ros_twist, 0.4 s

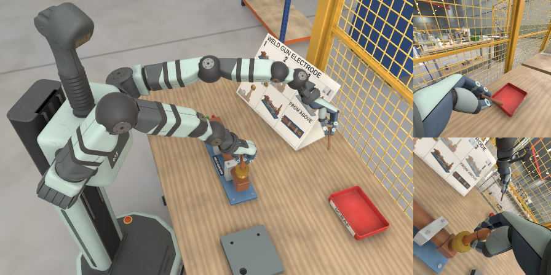R 516 71 1037, 3 3 -100, 87 50 4, 11, tips 13 25 104, 20 50 105, 6 47 105, -9 36 47. L 770 223 1071, 17 -68 -71, -97 -25 1, 0, tips 12 -33 105, 21 -46 106, 5 -41 105, -8 -35 52. Base. Camera 580 -648 1909, -17 66 -73, 97 23 -2

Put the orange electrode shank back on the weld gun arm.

right_twist: {linear: {x: 0.000, y: 0.001, z: -0.029}, angular: {x: 0.00, y: 0.00, z: 0.00}}
right_gripper: {position: 0.000}
right_thumb: {thumb_x: 0.000, thumb_y: 0.000, thumb_z: 0.000}
right_index: {index_x: 0.000, index_y: 0.000, index_z: 0.000}
right_middle: {middle_x: 0.000, middle_y: 0.000, middle_z: 0.000}
right_ring: {ring_x: 0.000, ring_y: 0.000, ring_z: 0.000}
left_twist: {linear: {x: 0.000, y: 0.000, z: 0.000}, angular: {x: 0.00, y: 0.00, z: 0.00}}
left_gripper: {position: 0.000}
left_thumb: {thumb_x: 0.000, thumb_y: 0.000, thumb_z: 0.000}
left_index: {index_x: 0.000, index_y: 0.000, index_z: 0.000}
left_middle: {middle_x: 0.000, middle_y: 0.000, middle_z: 0.000}
left_ring: {ring_x: 0.000, ring_y: 0.000, ring_z: 0.000}
cmd_vel: {linear: {x: 0.000, y: 0.000}, angular: {z: 0.000}}
